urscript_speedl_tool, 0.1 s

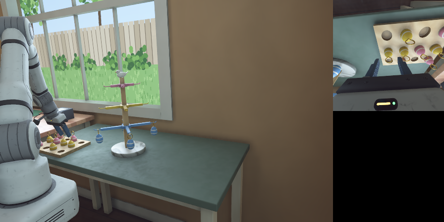R -555 385 1168, 19 93 32, -87 1 49, 52. Camera 487, -1 24 97, 100 5 0

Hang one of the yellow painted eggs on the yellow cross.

speedl(in_tool([-0.001, -0.001, 0.023, -0.04, -0.01, 0.01]), a=5)
rq_move(135)
